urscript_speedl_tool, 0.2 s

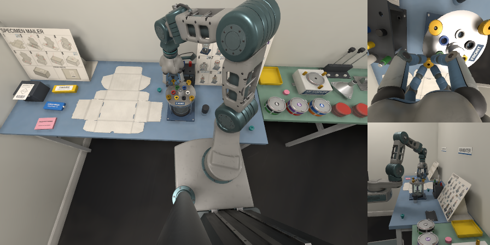R -54 559 482, 0 100 0, -61 0 -79, 20, tips 0 -20 156, 19 0 157, 0 19 157, -19 0 157. Base. Camera 757, 0 92 40, 100 0 0

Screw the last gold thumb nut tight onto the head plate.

speedl(in_tool([-0.002, 0.000, 0.000, -0.02, -0.03, 2.17]), a=5)
rq_move(247)
set_thumb([0.000, 0.000, 0.000])
set_index([0.000, 0.000, 0.000])
set_middle([0.000, 0.000, 0.000])
set_ring([0.000, 0.000, 0.000])
set_base([0.000, 0.000, 0.00])
